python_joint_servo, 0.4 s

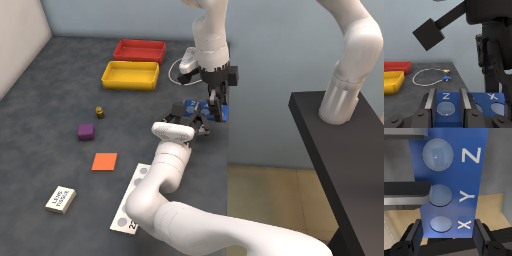R joints -19 43 -60 91 30 74 118, 469 -192 123, -16 5 -99, -29 -96 0, 59. L joints 2 79 -43 63 -54 62 127, 552 -179 134, -29 -96 -3, -96 29 0, 28. Camera 580 444 687, -4 -71 -71, -100 6 -1
right.servo_j([-0.333, 0.758, -1.045, 1.581, 0.529, 1.287, 2.055])
right.gripper.move(0.059)
left.servo_j([0.040, 1.371, -0.753, 1.108, -0.951, 1.084, 2.220])
left.gripper.move(0.028)

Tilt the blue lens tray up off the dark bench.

right.servo_j([-0.332, 0.758, -1.044, 1.580, 0.529, 1.287, 2.054])
right.gripper.move(0.050)
left.servo_j([0.042, 1.372, -0.755, 1.113, -0.954, 1.075, 2.226])
